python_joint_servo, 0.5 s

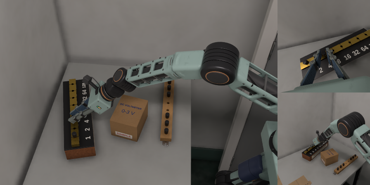R joints -4 51 -22 82 86 21 98, 800 -91 914, 71 4 -70, 5 -100 0, 22. Torso joints 324. Base. Camera 472 706 1907, 7 -69 -72, -99 -10 0
arm.servo_j([-0.074, 0.883, -0.390, 1.431, 1.494, 0.373, 1.717])
arm.gripper.move(0.022)
torso.move(0.324)
base.move(0.000, 0.000, 0.000)

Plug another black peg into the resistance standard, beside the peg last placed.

arm.servo_j([-0.077, 0.857, -0.395, 1.454, 1.485, 0.376, 1.719])
arm.gripper.move(0.026)
